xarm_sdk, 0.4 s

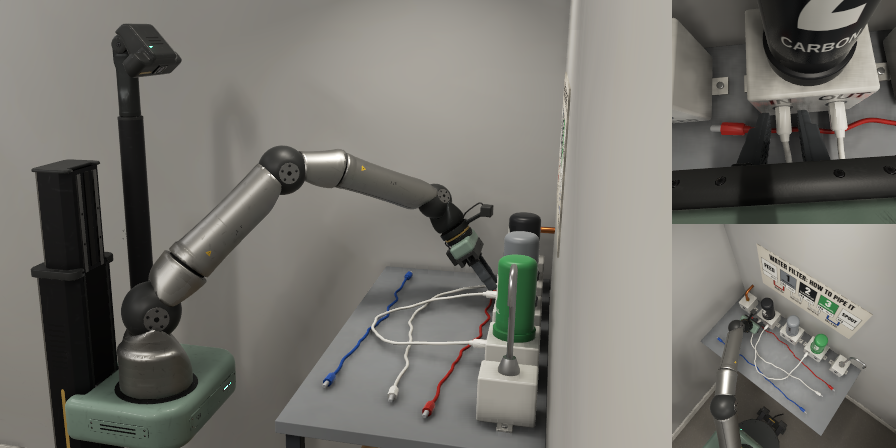R 671 384 49, 60 0 -80, 0 -100 0, 26. Base. Camera 779 -1253 593, -27 93 -25, 96 27 0
arm.set_servo_cartesian([671.1, 383.6, 49.0, -179.9, -36.7, 0.1])
arm.set_gripper_position(205)
base.move(0.0, 0.0, 0.0)

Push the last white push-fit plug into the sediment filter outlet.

arm.set_servo_cartesian([662.3, 376.3, 70.9, -179.9, -36.7, -1.4])
